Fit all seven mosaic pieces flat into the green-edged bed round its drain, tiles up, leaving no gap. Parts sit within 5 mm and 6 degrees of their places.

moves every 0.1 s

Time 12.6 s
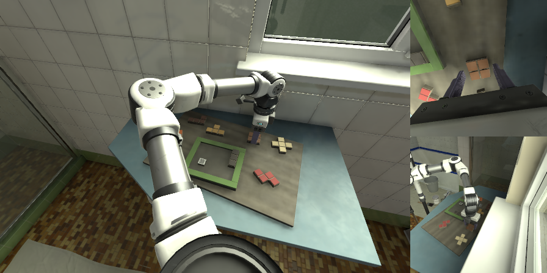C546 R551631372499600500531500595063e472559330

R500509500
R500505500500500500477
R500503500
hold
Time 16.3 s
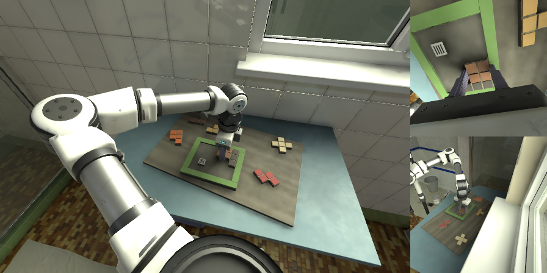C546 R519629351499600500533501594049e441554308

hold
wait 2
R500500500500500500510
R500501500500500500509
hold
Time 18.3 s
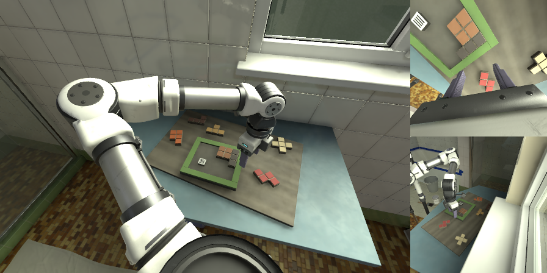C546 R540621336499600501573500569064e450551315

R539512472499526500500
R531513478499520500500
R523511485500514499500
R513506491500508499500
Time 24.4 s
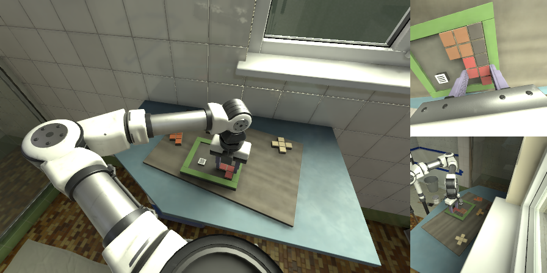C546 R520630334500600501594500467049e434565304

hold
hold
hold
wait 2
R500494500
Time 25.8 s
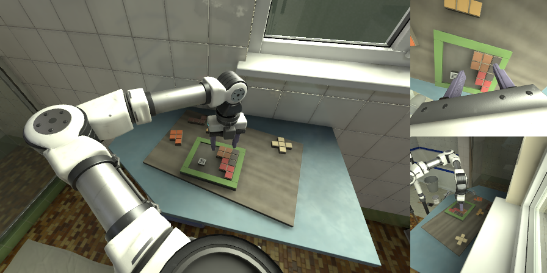C546 R517620352500600500597500522063e439558307

R495501542500461500500
R494502542501462500500
R494504541501462501500
R495508540501463500500
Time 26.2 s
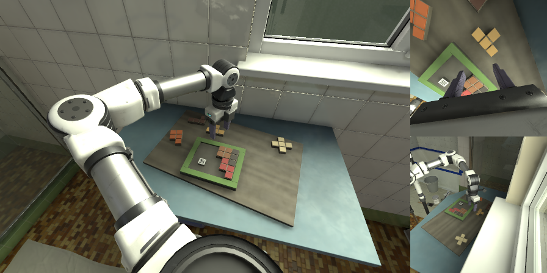C546 R515620368500600500574500567063e445557313

R495513538501466500500
R495513530500473500500
R497511521501481500500
R499507511501489500500
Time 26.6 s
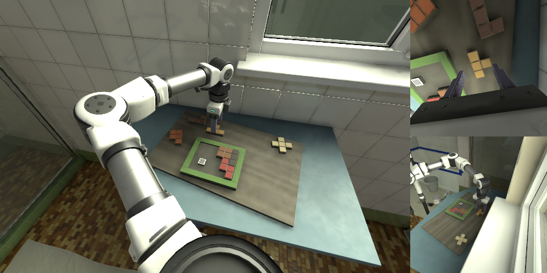C546 R513626384500600499533501594063e451560318

R500503504
R500501501500499500500
hold
hold
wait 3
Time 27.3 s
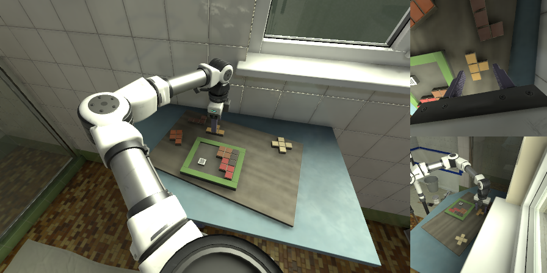C546 R513627385500600500529500596063e451560319

R500505500
R500510500
R500512500
R500512500
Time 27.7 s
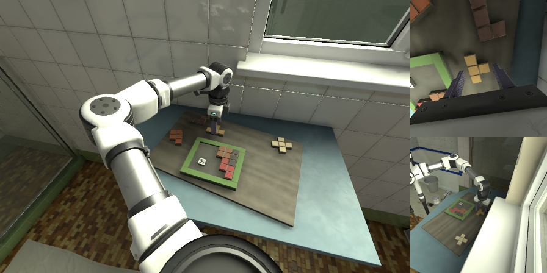C546 R513630385500600500529500596063e451562319

R500509500
R500505500500501500477
R500502500
R500501500
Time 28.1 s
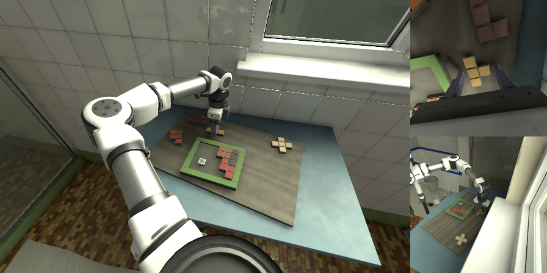C546 R513633385500600500530500595063e451563320

R500501500
hold
hold
hold
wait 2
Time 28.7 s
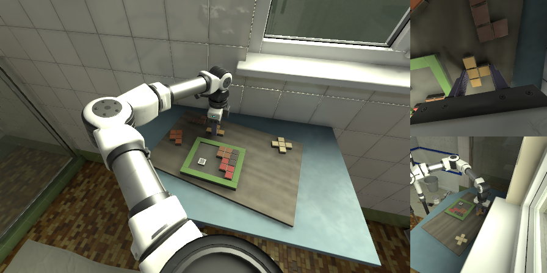C546 R513633385500600500530500595049e451564320

R500492500
R500484499
R499475494
R499471485
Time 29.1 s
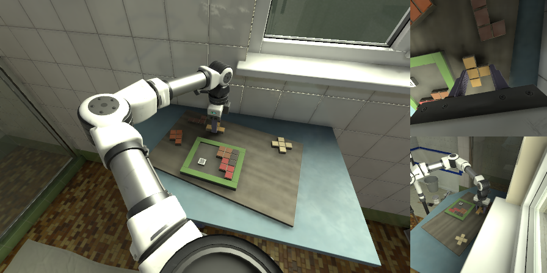C546 R513627384500600500530500595049e451560318

R498478465
R497488447500501500500
R496496436
R496501432499502500500
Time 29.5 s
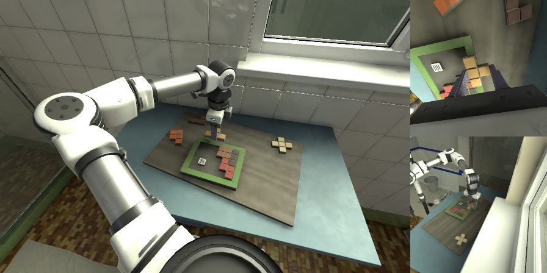C546 R512620367500600501531499595049e440554307

R496505434
R497508440499501500500
R498508455499501500500
R499507471
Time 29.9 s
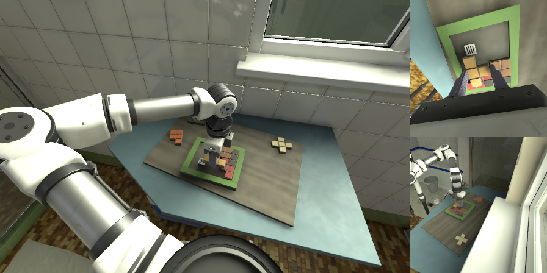C547 R511625339499600500532500595049e433554295

R499505485
hold
R500501499
hold
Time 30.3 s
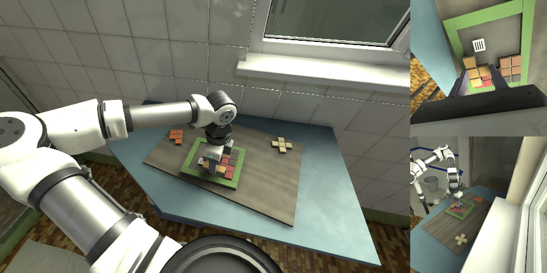C546 R510624335499600500533501594049e430552293

hold
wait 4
R500501500
R500503500
R500506500
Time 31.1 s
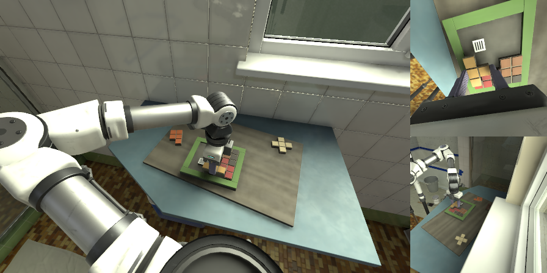C546 R510625335499600500533501594049e430552294

R500507500
R500507500
R500507500
R500506500
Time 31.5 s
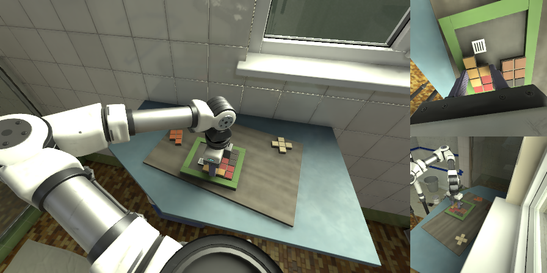C546 R510629335499600500533501594049e430554294

R500504499
R500502499
hold
hold
R500501500500500500510
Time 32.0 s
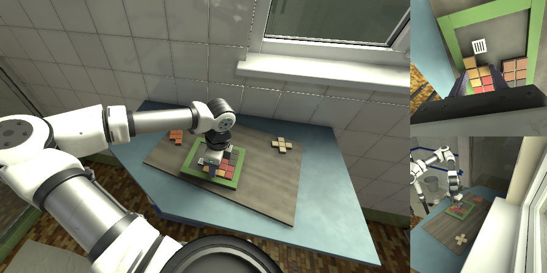C546 R510629335499600500533501594049e430554294

R500501500500500500508
hold
hold
hold
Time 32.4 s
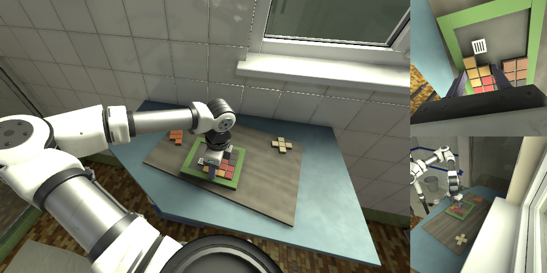C546 R510630335500600500533501594057e430554294

hold
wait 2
R500494500
R501487501
R506481503
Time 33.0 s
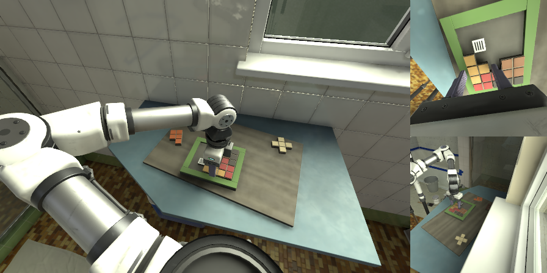C546 R510626335499600500533500594057e430553294

R514479507500499500481
R530484515500497500500
R546491523500496500500
R556497529500496500500
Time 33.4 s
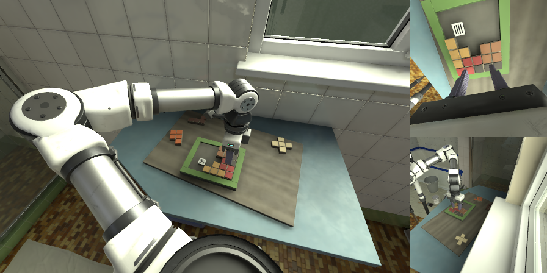C547 R526622343499600499528501596040e441552305

R560500530501495499500
R561502530501495499500
R560505530501495500500
R559509530501495500500
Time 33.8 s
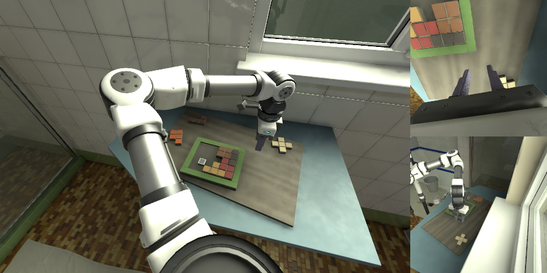C546 R549621354499600500523501597038e464551324

R555513528501495499500
R543513522500496499500
R530511516500497500500
R516507509
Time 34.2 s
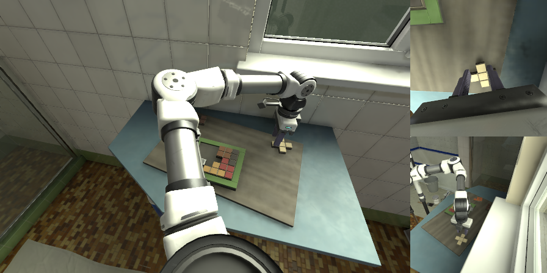C546 R568626363499600499516501599038e484556333

R507504504
hold
hold
hold
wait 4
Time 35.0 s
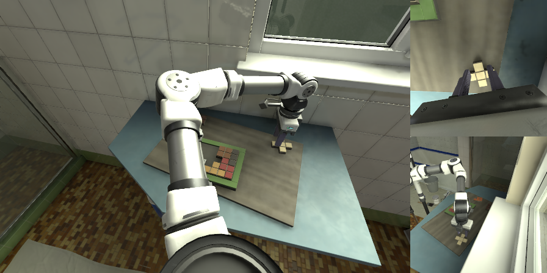C546 R570627364500600500516500599038e485556333

R500504500
R499509500
R499511500
R500510500
